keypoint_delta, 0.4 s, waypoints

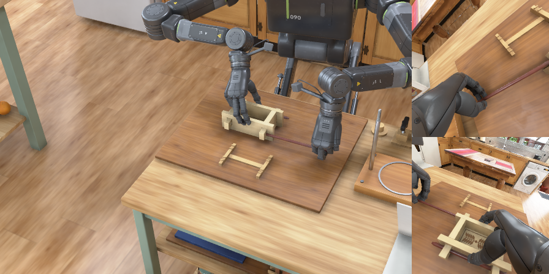R 66 1183 1452, 33 93 -18, -47 0 -88, 77, tips 15 0 124, 24 92 125, 7 92 125, -10 40 66, -22 39 59. L 260 1207 1294, 17 94 30, 38 -34 86, 3, tips 16 -36 124, 24 -54 126, 7 -55 125, -10 -43 56, -22 -41 51. Base. Camera 1251, -4 66 75, 100 6 0

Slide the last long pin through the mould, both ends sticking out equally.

R500500500493500487507500513t501522499i499489501m500489500r500500500l500500499 L489500505500502495503499503t502490497i499505498m500504498r500501501l500500500 B500500500
